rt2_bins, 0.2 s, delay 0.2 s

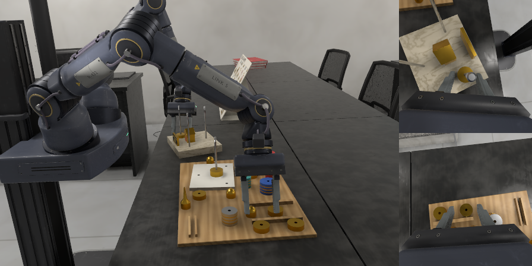R 583 -429 64, 0 -44 -90, -100 0 0, 54. L 356 219 43, -8 -43 -90, -98 19 0, 50. Base. Camera 481 -1149 483, -4 95 -31, 100 2 -6

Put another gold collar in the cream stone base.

0 128 128 128 128 128 128 129 128 128 151 128 128 128 137 128 128 128
